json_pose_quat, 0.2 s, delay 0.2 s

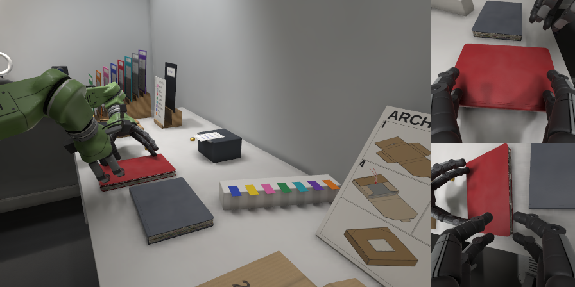R 452 15 78, 34 47 -81, 1 -87 -50, 30, tips 18 -23 147, 18 23 147, -18 23 146, -18 -23 147. L 526 152 44, 5 -80 -60, -100 -7 0, 126, tips 18 74 147, 18 -74 147, -18 -75 146, -18 75 146. Base. Camera 386 -660 379, 44 82 -35, 88 -47 2
{"right": {"position": [0.452, 0.015, 0.078], "rotation": [0.256, -0.951, 0.038, -0.167], "gripper": 0.030, "thumb": [0.018, -0.023, 0.147], "index": [0.018, 0.023, 0.147], "middle": [-0.018, 0.023, 0.146], "ring": [-0.018, -0.023, 0.147]}, "left": {"position": [0.526, 0.152, 0.044], "rotation": [0.305, 0.653, -0.612, 0.326], "gripper": 0.126, "thumb": [0.018, 0.074, 0.147], "index": [0.018, -0.074, 0.147], "middle": [-0.018, -0.075, 0.146], "ring": [-0.018, 0.075, 0.146]}, "base": [0.000, 0.000, 0.000]}

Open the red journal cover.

{"right": {"position": [0.472, 0.011, 0.096], "rotation": [0.249, -0.949, -0.023, -0.195], "gripper": 0.026, "thumb": [0.018, -0.021, 0.147], "index": [0.018, 0.022, 0.147], "middle": [-0.018, 0.022, 0.146], "ring": [-0.018, -0.021, 0.147]}, "left": {"position": [0.526, 0.146, 0.046], "rotation": [0.258, 0.692, -0.596, 0.314], "gripper": 0.106, "thumb": [0.018, 0.060, 0.147], "index": [0.018, -0.060, 0.147], "middle": [-0.018, -0.059, 0.147], "ring": [-0.018, 0.061, 0.146]}}
